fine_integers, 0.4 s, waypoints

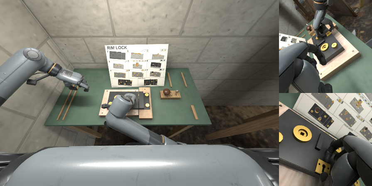R 378 63 915, -6 -2 -100, 98 -20 -5, 12, tips 17 26 108, 26 64 110, 6 45 63, -14 43 56. L 436 333 1010, 0 1 -100, 1 100 1, 27, tips 17 -16 108, 27 -76 109, 6 -43 75, -13 -40 66. Base. Camera 120 -1 1454, 55 -1 -84, -1 -100 0
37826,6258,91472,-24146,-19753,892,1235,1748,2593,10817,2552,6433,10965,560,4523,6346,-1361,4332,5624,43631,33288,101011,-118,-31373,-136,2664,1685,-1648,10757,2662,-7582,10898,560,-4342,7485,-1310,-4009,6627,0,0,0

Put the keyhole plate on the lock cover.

37828,6240,91455,-24217,-19664,888,1340,1748,2497,10815,2552,6538,10964,560,4427,6426,-1335,4240,5708,43624,33267,101019,-174,-31367,-124,2635,1699,-1689,10775,2645,-7598,10903,560,-4344,7497,-1333,-4015,6595,15,0,-10
